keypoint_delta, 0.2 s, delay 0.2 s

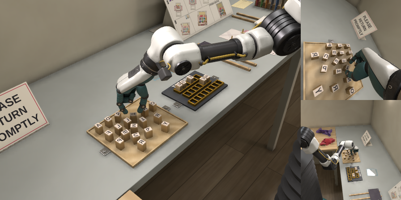R -70 555 687, 0 100 0, -100 0 -7, 14, tips 15 27 124, 15 68 126, 6 43 74, -10 41 66, -21 39 60. Base. Camera 604, -2 60 80, 100 3 0

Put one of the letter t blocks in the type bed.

R501515500494500499504500499t500505500i501494500m500500500r500500500l500500500 B500500500
